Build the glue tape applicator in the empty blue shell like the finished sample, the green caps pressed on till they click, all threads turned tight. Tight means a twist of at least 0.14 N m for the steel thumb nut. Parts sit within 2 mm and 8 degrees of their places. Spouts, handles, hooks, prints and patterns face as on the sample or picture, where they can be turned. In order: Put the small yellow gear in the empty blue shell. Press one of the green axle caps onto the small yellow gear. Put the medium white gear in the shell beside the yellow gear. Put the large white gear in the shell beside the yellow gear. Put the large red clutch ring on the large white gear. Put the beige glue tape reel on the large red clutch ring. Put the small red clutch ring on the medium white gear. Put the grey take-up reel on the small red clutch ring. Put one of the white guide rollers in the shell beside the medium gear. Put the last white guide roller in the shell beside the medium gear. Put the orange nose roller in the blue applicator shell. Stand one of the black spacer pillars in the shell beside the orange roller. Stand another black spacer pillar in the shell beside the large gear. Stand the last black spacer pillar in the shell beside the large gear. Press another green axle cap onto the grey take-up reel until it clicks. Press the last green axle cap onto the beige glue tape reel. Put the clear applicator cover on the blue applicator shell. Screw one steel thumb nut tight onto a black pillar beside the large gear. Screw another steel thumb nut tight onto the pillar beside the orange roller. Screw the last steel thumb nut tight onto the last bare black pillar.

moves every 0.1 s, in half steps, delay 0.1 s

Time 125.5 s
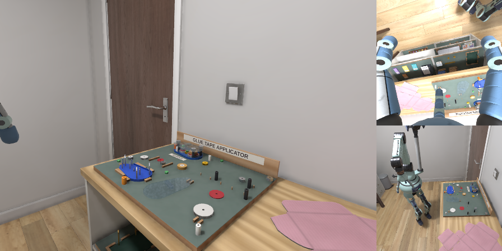C513 R425518300500600499496501600142t500418647i571541647m429541647e357431349

hold
B501499502
B504496507
B507491513
B511487520
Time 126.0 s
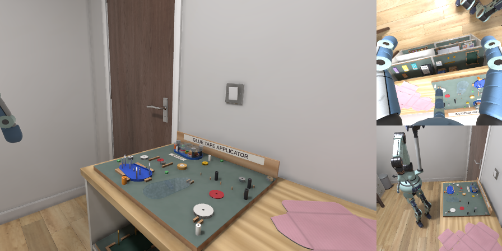C513 R427518300501600499494501600142t500418647i571541647m429541647e358431347

B515483526
B519479532
B522476538
B524474543
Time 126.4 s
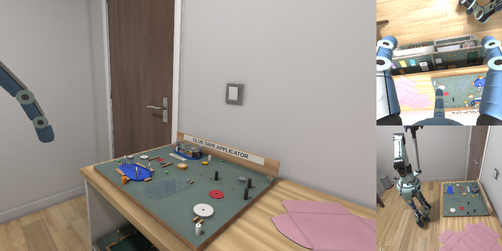C513 R441518300501600499484501599142t500418647i571541647m429541647e367431341

B527471547
B529469550
B532466554
B532466556
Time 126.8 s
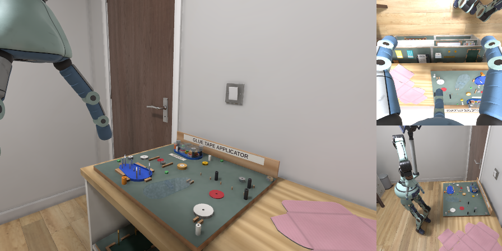C513 R462518304501600499470501595142t500418647i571541647m429541647e383431333

B534464559
B534464558
B534464558
B534465558
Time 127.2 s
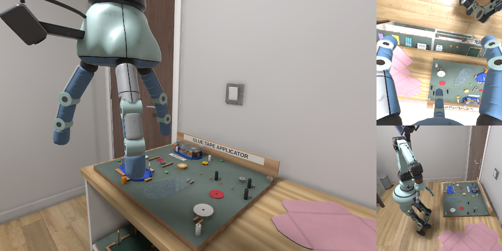C513 R482518311501600499455501589142t500418647i571541647m429541647e397431328

B533465557
B531467553
B529469551
B527471548
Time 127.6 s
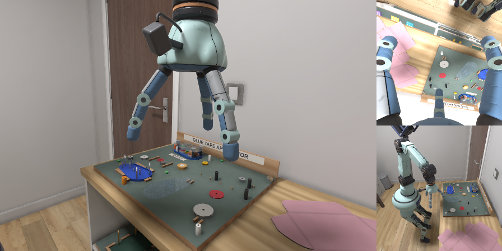C513 R505518323501600499439501579142t500418647i571541647m429541647e421431325

B524473543
B522476538
B518480532
B515484526
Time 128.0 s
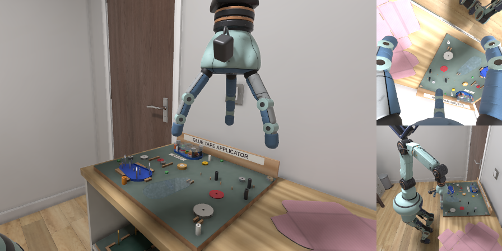C513 R517518332501600500431501572142t500418647i571541647m429541647e432431324

B511487520
B507491514
B504496507
hold
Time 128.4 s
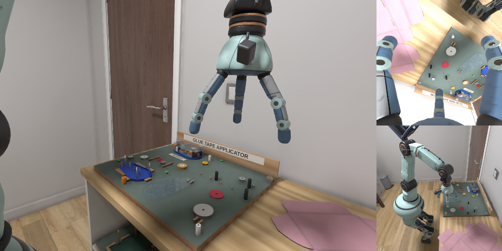C513 R523518338501600500427501568142t500418647i571541647m429541647e439431325

hold
hold
hold
hold
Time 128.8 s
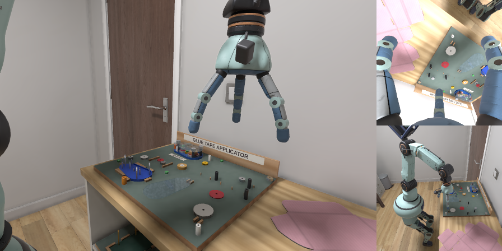C513 R523518338501600500427501568142t500418647i571541647m429541647e440431325

hold
hold
R500492500
R501476502e500478500
R501462502e502456499
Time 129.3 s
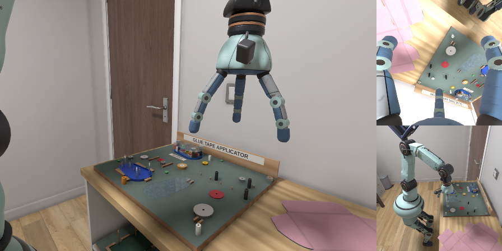C513 R523517338501600500427501568142t500418647i571541647m429541647e439430325

R502456503502500499500e503444498
R502466503500500500500e504448499
R499478498e504464499
R498494497498500501500
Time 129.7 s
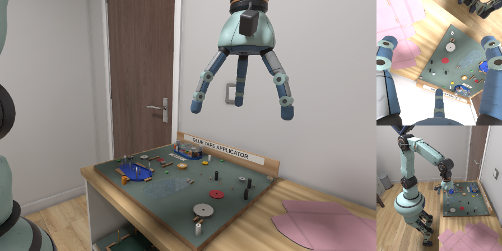C513 R523507338502600500427501569142t500418647i571541647m429541647e440419325

R496504495
hold
hold
hold
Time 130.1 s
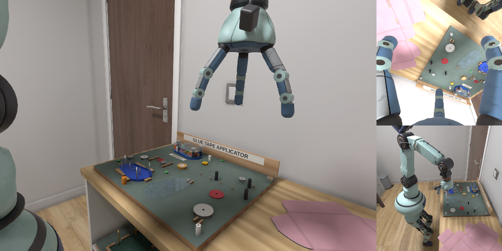C513 R523508337501600500427501569142t500418647i571541647m429541647e440420325

hold
hold
hold
hold
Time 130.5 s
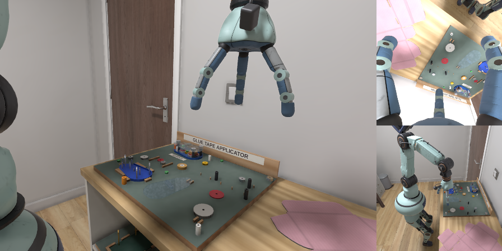C513 R523508338501600500427501569142t500418647i571541647m429541647e440419325

hold
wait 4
R499508516500506500500t500508500i493496500m507496500
R498516534500512500500t500512500i490494500m510494500
R497528557500514500500t500511500i490495500m510495500
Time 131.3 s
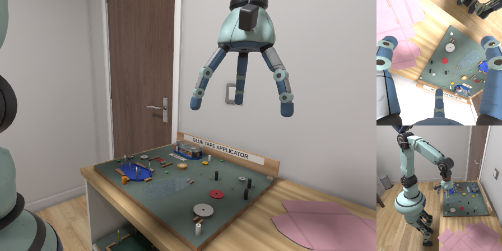C513 R523509340501600500429501571138t500423647i567538647m433538647e441420326

R499536576500516500500t500508499i491495499m509495499
R498542588500516500500t500506500i491495500m509495500
R500542590500514500500t500505500i491494500m509494500
R497544590501514502500t500506500i490494500m510494500
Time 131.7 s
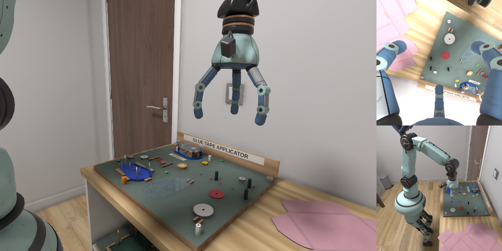C513 R522517357501600499438501578112t500434647i555532647m445532647e447422331

R496546592503514500500t500507500i490494500m510494500
R498544594502514499500t500508500i490494500m510494500
R498544594502516499500t500508500i490494498m510494498
R498544594502516499500t500508500i490494494m510494494
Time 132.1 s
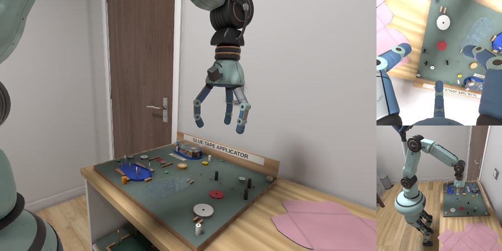C513 R522525375500600499446501584091t500441647i544525647m456525647e453426338

R499544593502514499500t500508500i490494491m510494491
R498546594501514502500t500509500i489494488m511494488
R496546592501514502500t500511495i490494491m510494491
R498544591502514499500t500512491i490495495m510495495
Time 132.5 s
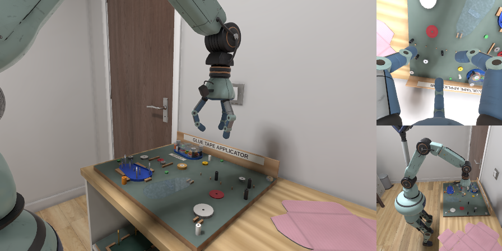C513 R522537398500600499457501590060t500453647i529516636m471516636e461436352

R498544591502516499500t500512488i493496498m507496498
R496544592502516499500t500513490
R498544591502514499500
R498544591503514500500t500507498
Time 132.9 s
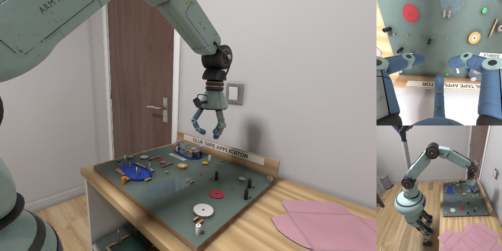C513 R521545416500600499466501594038t500468635i521512633m479512633e465444362

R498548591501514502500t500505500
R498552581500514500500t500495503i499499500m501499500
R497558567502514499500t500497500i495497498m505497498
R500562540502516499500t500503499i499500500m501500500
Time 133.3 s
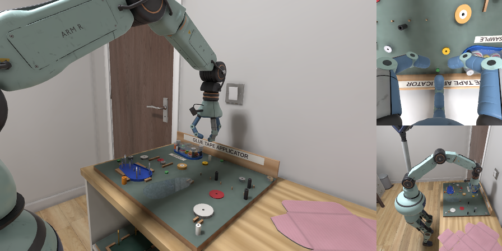C513 R521557437500600499478501598034t500472634i520511632m480511632e470462377

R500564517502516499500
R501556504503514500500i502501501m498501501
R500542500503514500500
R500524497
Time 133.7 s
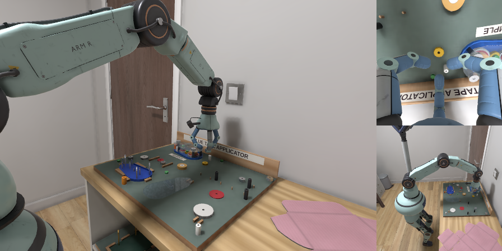C513 R521569441499600500488500599030t500476633i519511632m481511632e471469380

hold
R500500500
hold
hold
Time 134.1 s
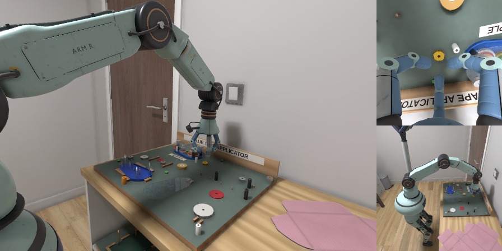C513 R521572441500600500492500600030t500477633i520511632m480511632e472470381

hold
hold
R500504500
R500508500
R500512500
